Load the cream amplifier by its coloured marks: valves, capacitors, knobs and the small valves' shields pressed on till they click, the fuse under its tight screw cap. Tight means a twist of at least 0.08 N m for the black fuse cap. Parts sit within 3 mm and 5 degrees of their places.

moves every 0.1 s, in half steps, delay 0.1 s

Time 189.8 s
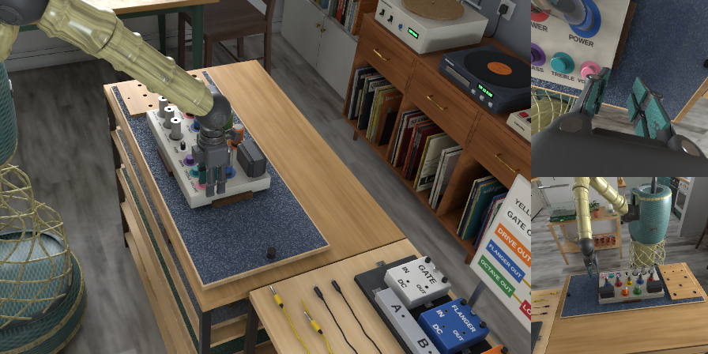C542 R483746507500600501544501410040e398609474

R575516429e537548471
R581516433e540552476
R584516436e542556482
R585518438e546558487
R581520439e547560489
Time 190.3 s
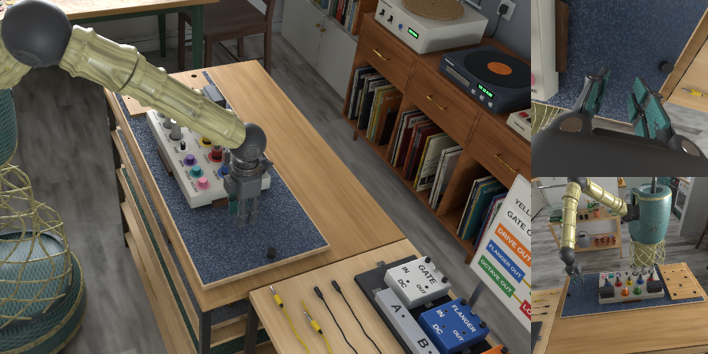C542 R504751487499600501544501410040e408623465

R573524448e544558492
R558530459e539554497
R535530478e526536502
R511524494e513518502
R501510504e504506501
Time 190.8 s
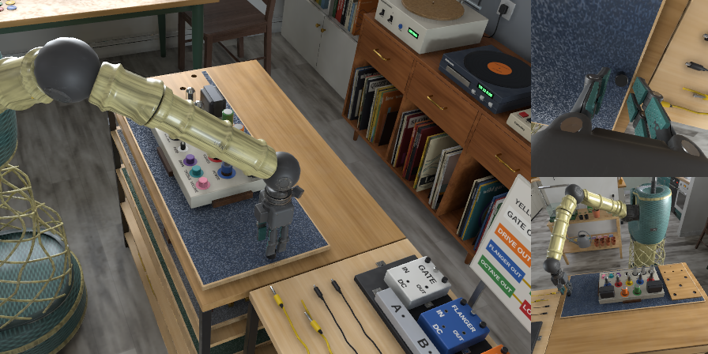C542 R522759474499600501544501410040e419638463

Re501500502
hold
hold
hold
hold
hold
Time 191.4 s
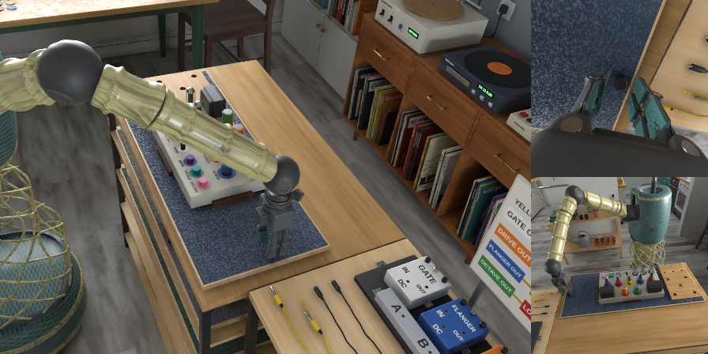C542 R522760474500600500544500410040e420639464

R499498503
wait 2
R498510501
R500524500
R502530499
R501528502
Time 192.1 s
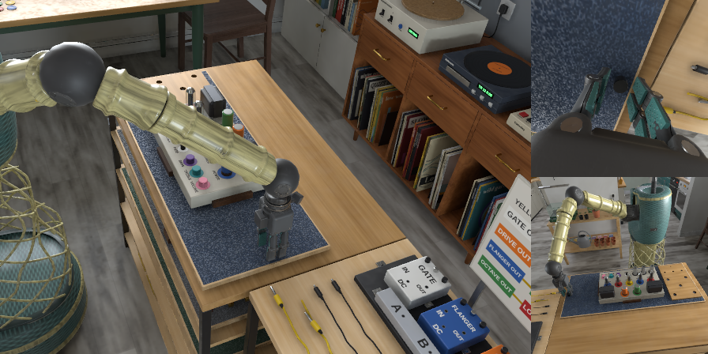C542 R522764474500600500544500410040e421640464

R499514503
hold
hold
R498498501498500501469
hold
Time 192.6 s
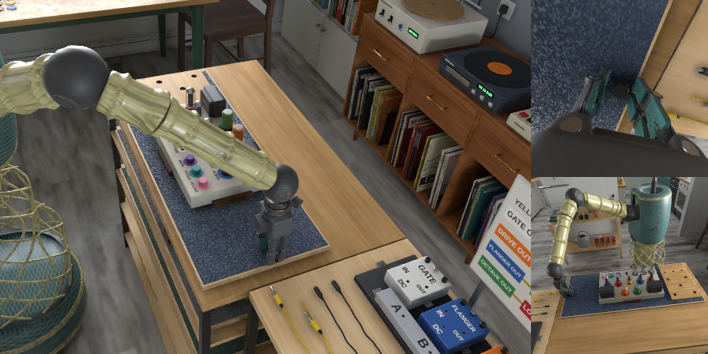C542 R522766474500600500544500410040e422642464

hold
hold
hold
hold
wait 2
R497484503500498500500
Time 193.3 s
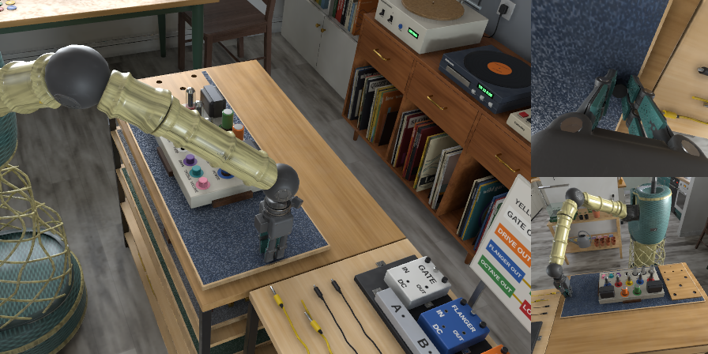C542 R522767474500600500544500410021e422642465

R490468508500494500500
R464456525500484500500e467464484
R438452542500474500500
R426458550500466500500
R427468552501464502500
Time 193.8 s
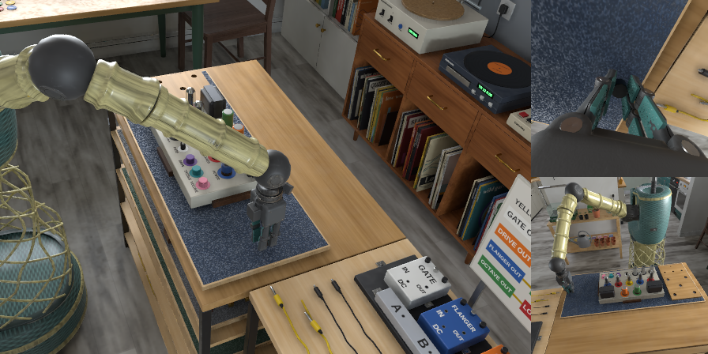C542 R515758479501600500555500416021e415634462

R428478549499464503500
R432482548499464503500
R434482547501464502500e465476482
R438484548501464502500e468482479
R442486549501464502500
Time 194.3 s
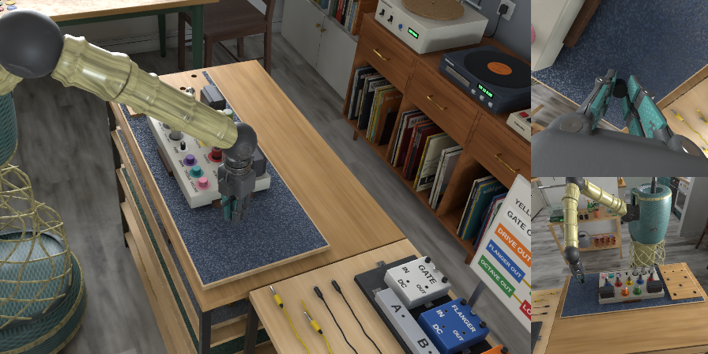C542 R496752493501600500580499440021e404623459

R445486550501464502500
R448484553501462502500
R451484554500464500500
R455486555500464500500e486492496
R458486556501464502500e490496495
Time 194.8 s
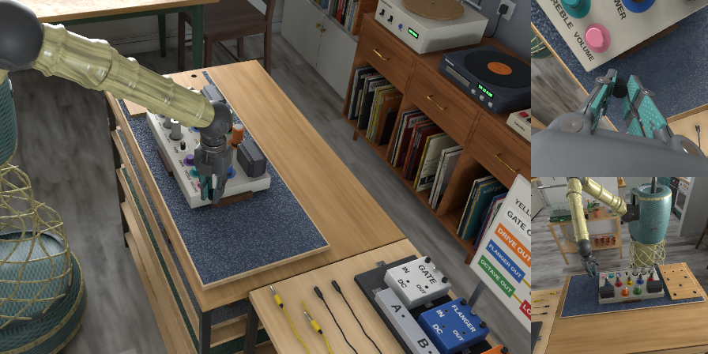C542 R481748506501600500596499471020e397618457

R460486558501464502500e494494500
R461484561500464500500e497494505
R465484565500464500500
R466486568501464502500
R469486571501464502500
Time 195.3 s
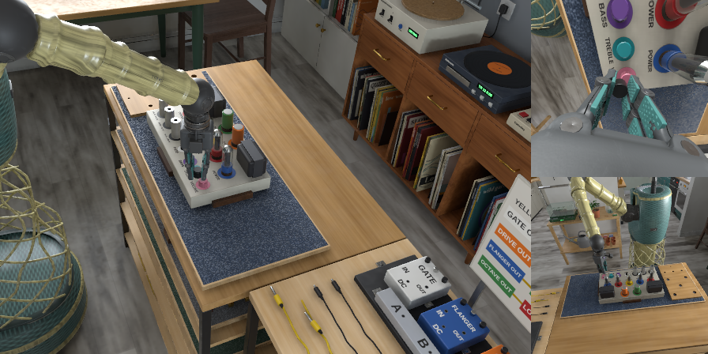C542 R470744523501600500600499506020e396616459

R472486573500464500500e513498519
R471484577500464500500e515498520
R469484584503464501500
R469488590503466501500
R469492590500468500500
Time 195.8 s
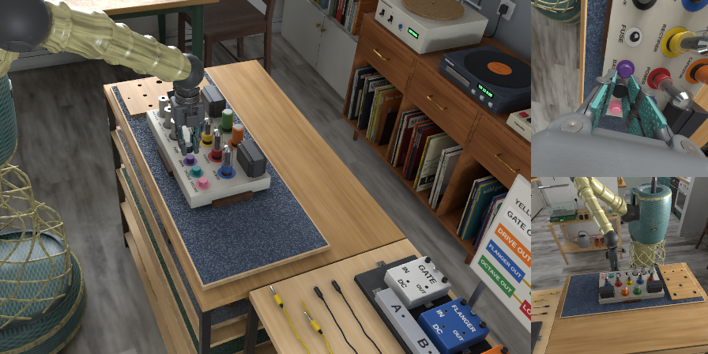C542 R462740544500600500592500540020e400614466

R473504572500476500500
R482518546503484501500e523508524
R492524520e520514508
R499524504e514512504
R500514500e507506502
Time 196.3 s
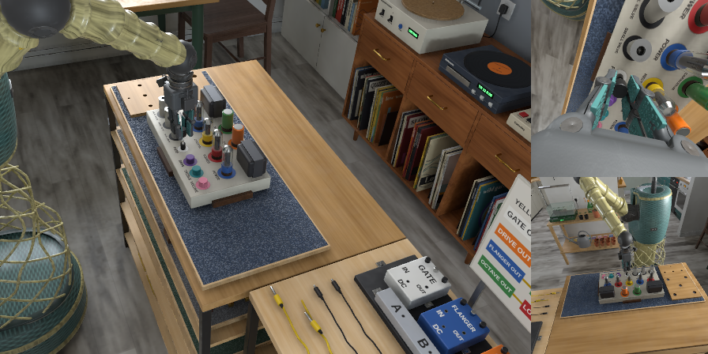C542 R456742560500600500582500557020e405614476

R498504501499500498500e500502500
hold
hold
hold
hold
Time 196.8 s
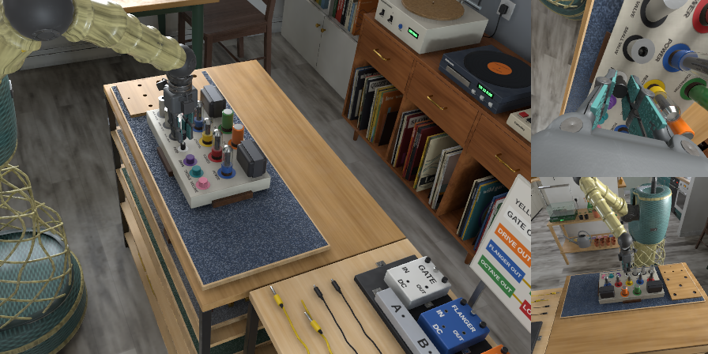C542 R456744560500600500582500557020e406615477

hold
R500500500
hold
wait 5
R502502499505500503500
R503504497508500506500
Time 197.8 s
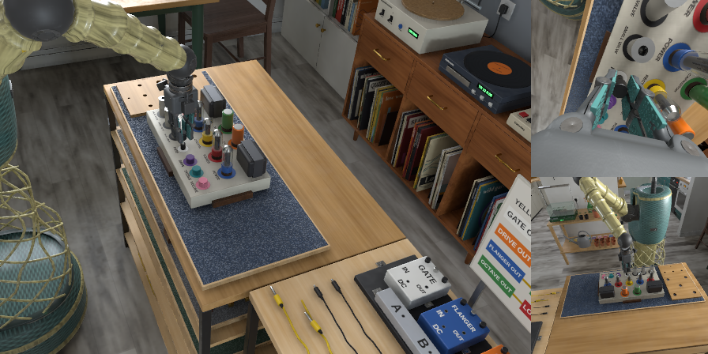C542 R456744560500600500582500557020e406615477

R503506497506500506500
R502508499
R499512503
R497514503
R498514501
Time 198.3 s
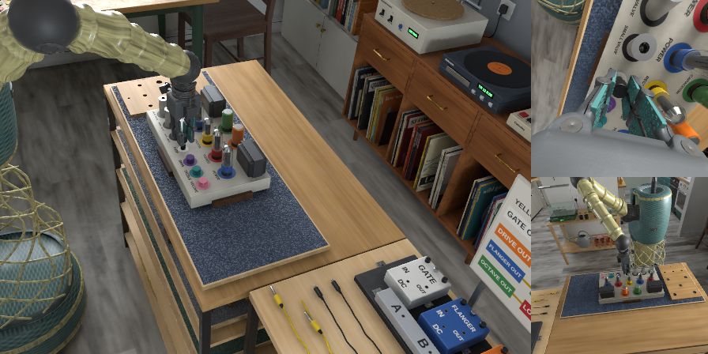C542 R456747560497600504582500557020e408619473

R499512498
R500510500
R500508500
R500506500
hold
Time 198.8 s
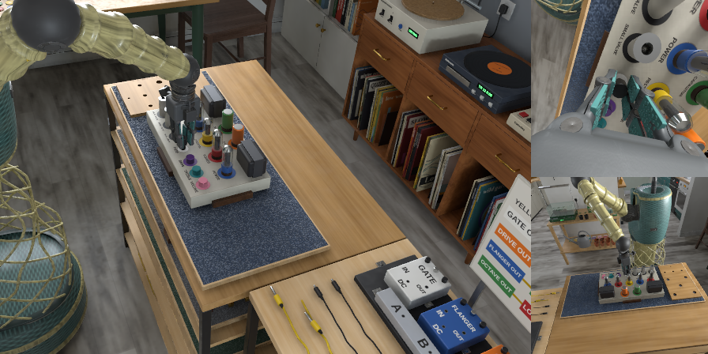C542 R456749560497600504582500557021e409619474

hold
R500504500
R500502500502500499514
R500500500
R500498500500500500500
hold
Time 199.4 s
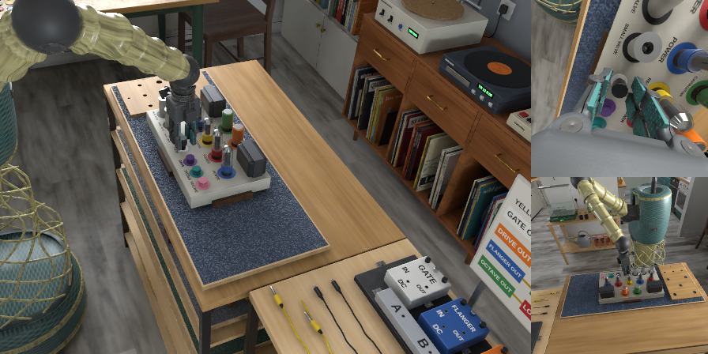C542 R456749559497600505582500557035e409619474

R498500501
R498504501495500497500
R499508503492500494500
R499504504494500496500
hold
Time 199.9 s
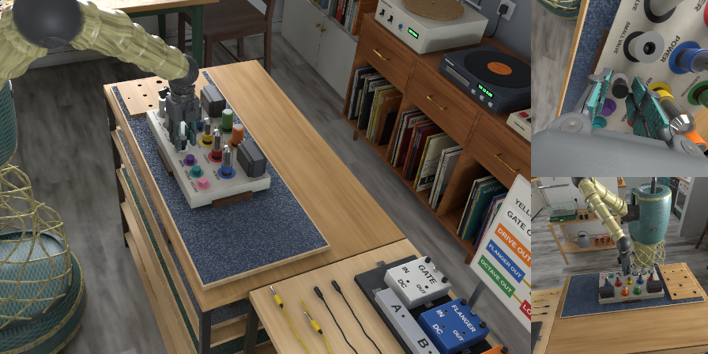C542 R456750559499600501582500557035e409617478

hold
R499500498500500500474
hold
hold
hold
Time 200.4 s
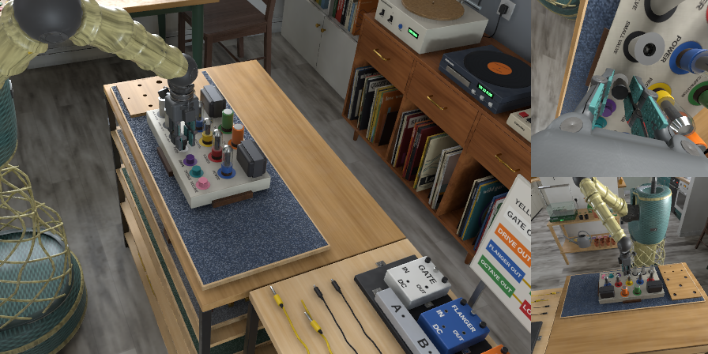C542 R456750560500600500582500557021e409617478

hold
hold
R499500503499532498500
R499500503500566500500
R501500502500586500500e481460557
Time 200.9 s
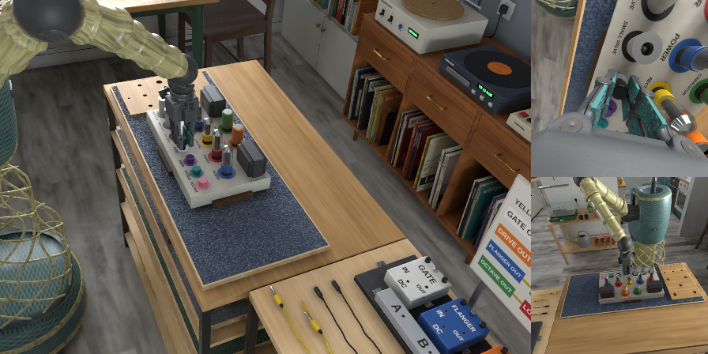C542 R456750560500600501587500549020e408615481

R501500502500596500500
R501500502500600500500
R501500502500600500500e472458579
R501500502500600500500
R501500502500600500500
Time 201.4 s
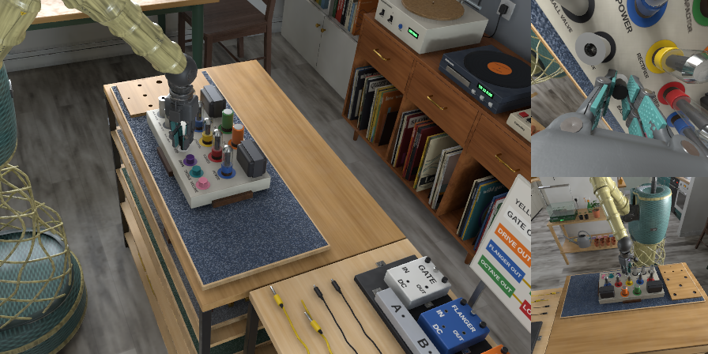C542 R456750560500600501592500462020e402604499

R501500502500600500500e474472580
R503498501500600500500
R502498499500600500500
R502498499500600500500
R502498499500600500500
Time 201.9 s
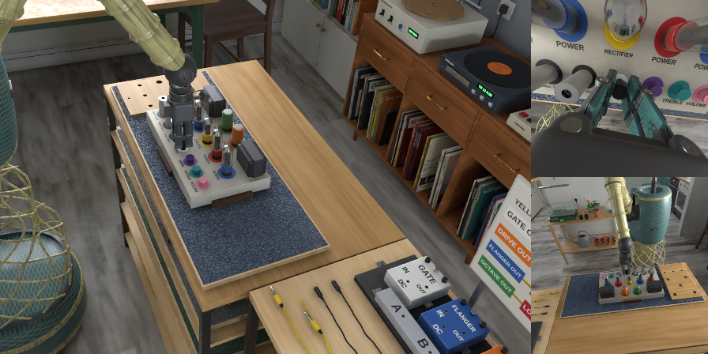C542 R456750560500600500521500402020e394596522

R502498499502600499500
R502498499502600499500e479496570
R502498499500600500500
R502498499502600499500
R502498499502600499500
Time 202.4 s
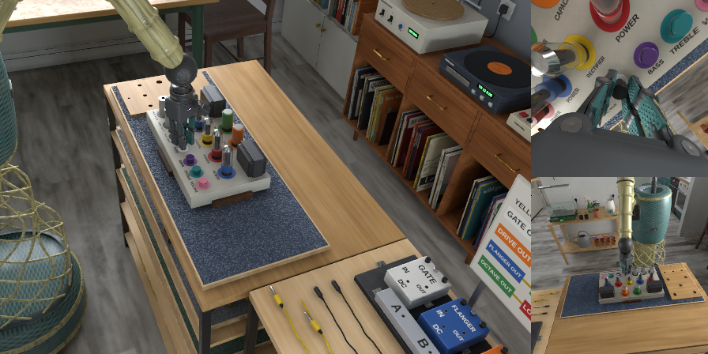C542 R456750560499600499431499427020e388595544

R501498497502600499500
R501498497501598497500
R501498497499588498500e480514566
R501498497499574498512
R501498497501544497500
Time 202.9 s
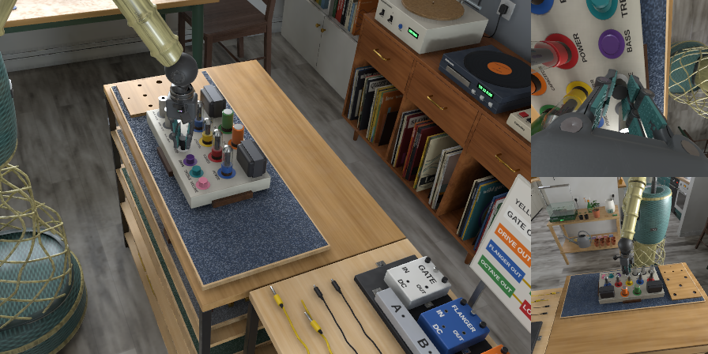C542 R456750560499600500401499512020e382598565

hold
hold
hold
R499500503500500500500
hold
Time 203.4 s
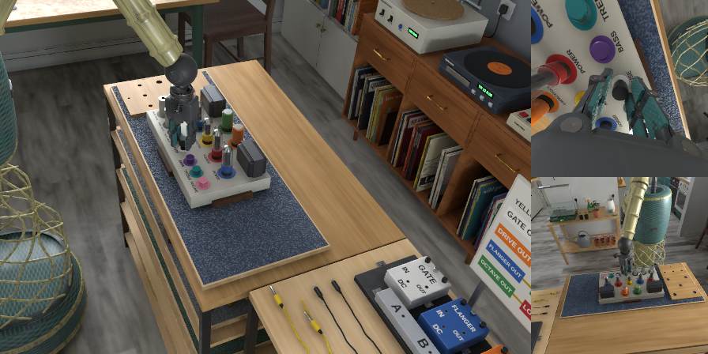C542 R456750559500600500405500531032e381599568

hold
hold
R500498500500466500500
R500498500500432500500
R499500498500412500500
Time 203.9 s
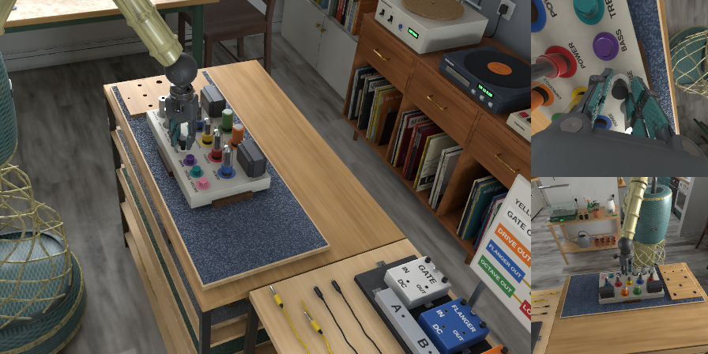C542 R456750560500600500401500513033e381598566

R500500500498402501500
R499500503498398501500
R499498503500396500500
R500500500500396500500
R499500498500398500500
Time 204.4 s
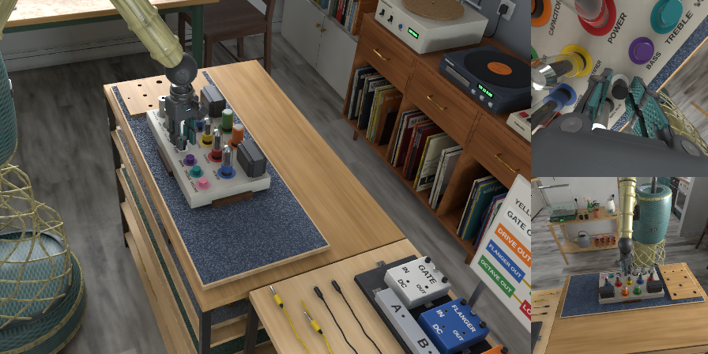C542 R456750560500600500432500426033e387595546

R500500500500398500500e525504416
R499500503500398500500
R498500501500398500500
R500498500500396500500e527514415
R500498500499398498500e528520413
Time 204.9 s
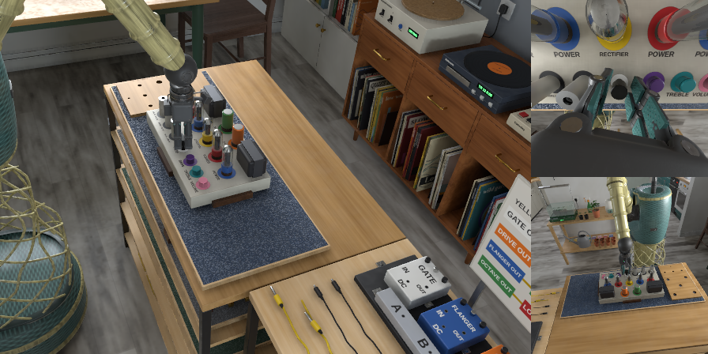C542 R456750560500600500525500403032e394596523

R500500500499398498500
R498502501498398501500
R499500503498398501500
R499500503500396500500e528542415
R500500500500396500500
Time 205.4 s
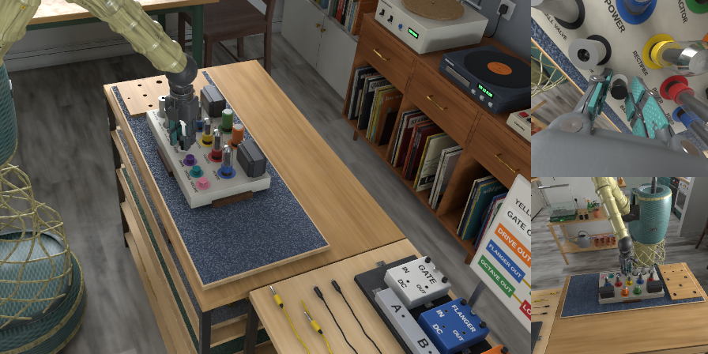C542 R456750560500600500595500469033e402603500

R499500498500398500500
R499500503500398500500e528550425
R499500503500398500500
R500500500500396500500
R500500500500396500500e521552444
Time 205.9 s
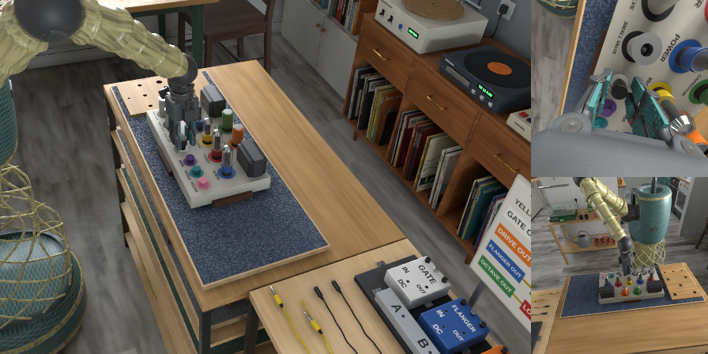C542 R456750560500600500577500563032e409617479

R498500501499398498500
R498500501499398498500e516548454
R499500503500398500500
R501500502500408500500
R500500500500422500500e513536475
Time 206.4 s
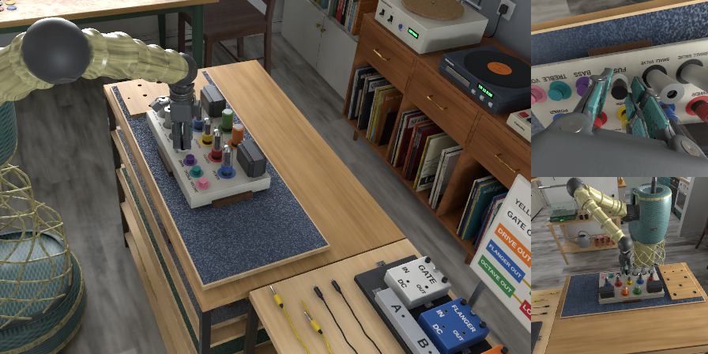C542 R456750560500600500490500600032e414630466

R498500501500454500500
hold
hold
R499498503500500500485
hold
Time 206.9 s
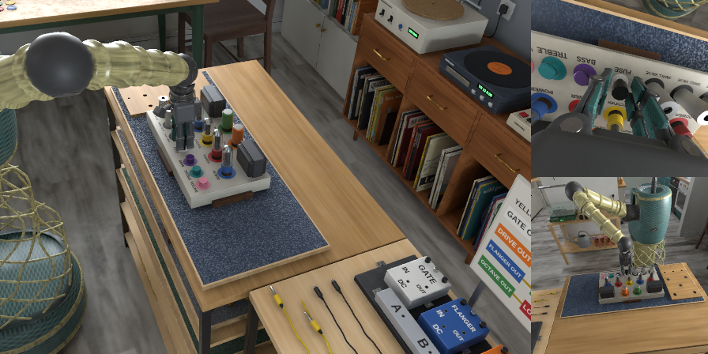C542 R456750560500600500463500593033e416635462

hold
hold
hold
R500500500500502500495
hold
hold
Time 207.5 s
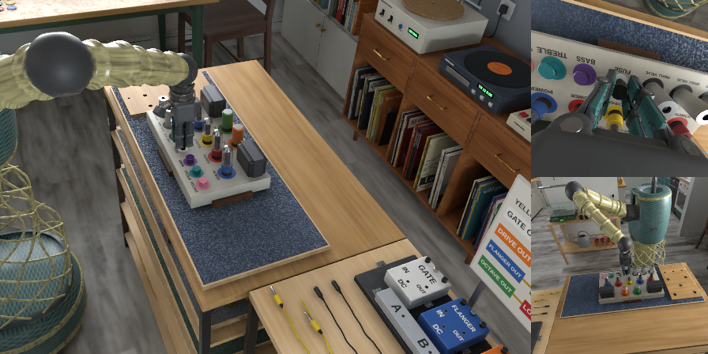C542 R456750560500600500463500593021e416635462

R500500500500532500500
R500500500500568500500
R500500500500590500500e489464529
R500500500500602500500
R500500500501604502500
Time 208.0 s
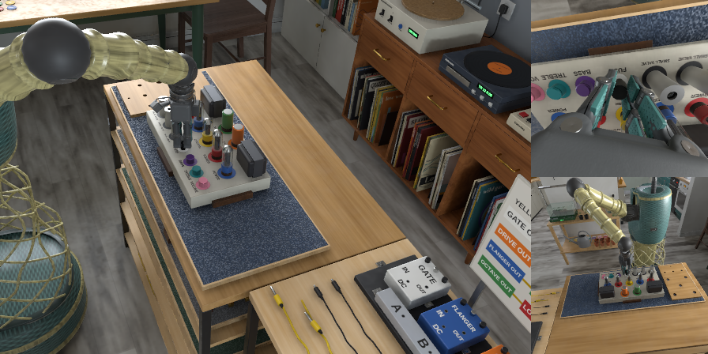C542 R456750560500600500506500600020e414629466

R500500500500604500500e481454544
R500500500500604500500
R500498500500604500500
R500498500500606500500
R500498500500606500500e476450567
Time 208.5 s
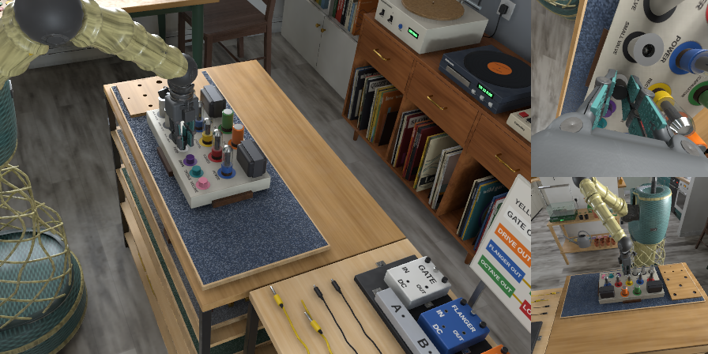C542 R456750560500600500588500548020e409616480

R500498500500604500500
R500498500500604500500
R500498500500604500500
R500498500500604500500
R500498500500606500500e471468583
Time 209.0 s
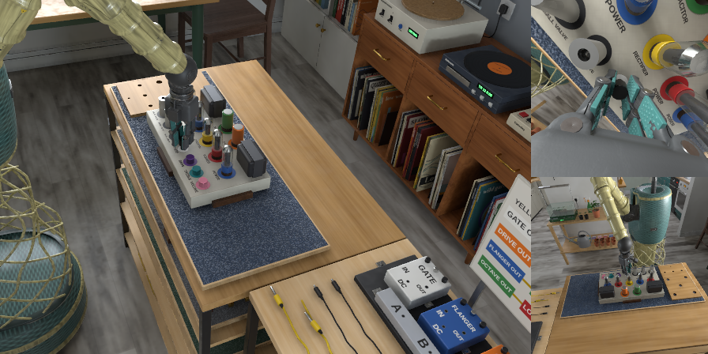C542 R456750560500600501587500451020e401603501

R500498500500606500500
R500498500500604500500
R500498500500604500500
R500498500500604500500
R500498500500604500500
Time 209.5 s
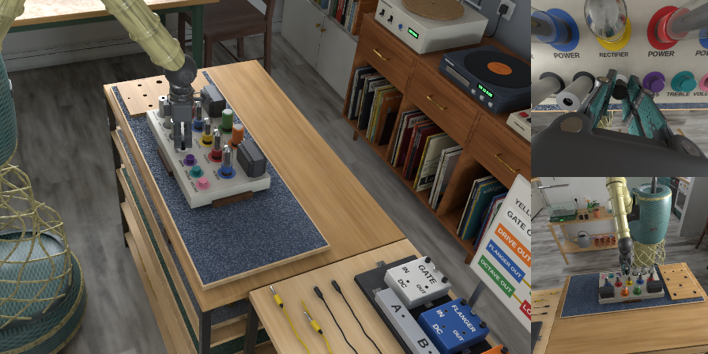C542 R456751560500600500504500400020e394596524

R500498500500604500500e475496578
R500498500500604500500
R500496500500604500500
R500496500500604500500
R500496500500604500500
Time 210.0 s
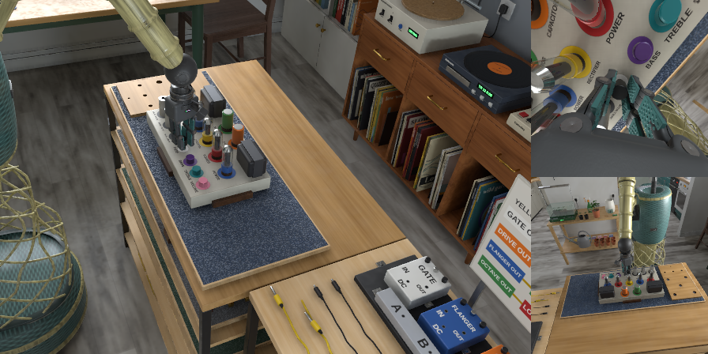C542 R456751560500600500417500444020e387595547

R500496500500602500500
R500496500499592498500e477514575
R500496500499578498512
R502496499500546500500
hold
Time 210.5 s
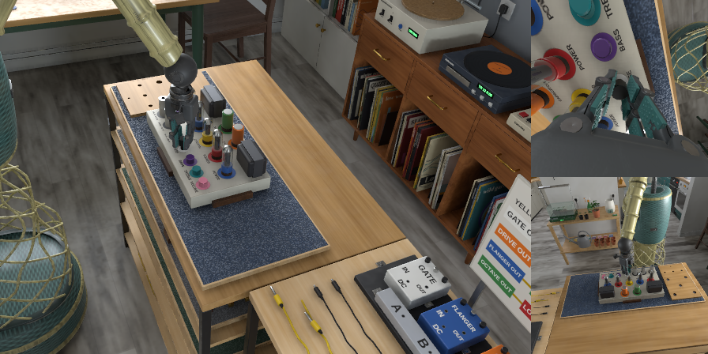C542 R456751560500600500405500531023e381599567

hold
hold
hold
R498500501
hold
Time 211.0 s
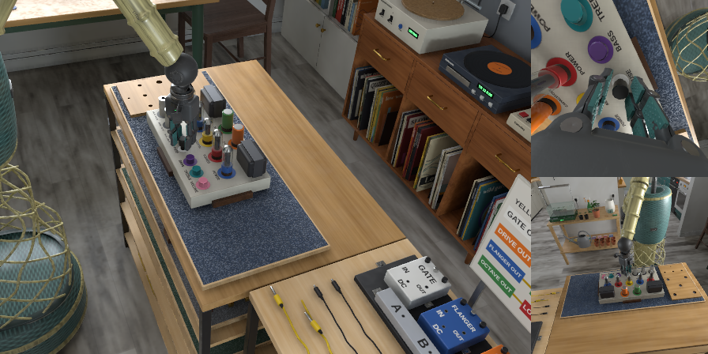C542 R456750560500600500407500536033e381599569

hold
R498500501500468500500
R498500501498432501500
R499498498499412498500
R502500499500402500500
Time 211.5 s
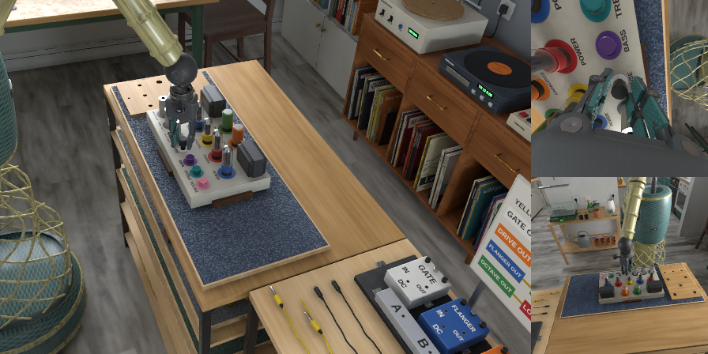C542 R456750560500600500400500503033e382598564

R501500502498398501500
R501500502500398500500e522492415
R498498501500398500500
R499498498500398500500
R500500500500398500500e527502417
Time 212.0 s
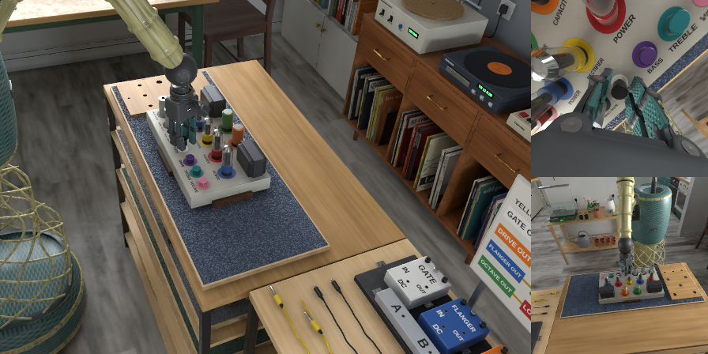C542 R456750560500600500443500418033e388595541

R499500503498398501500
R498500501498398501500e527510417
R500500500500398500500
R500500500500398500500
R500500500500398500500
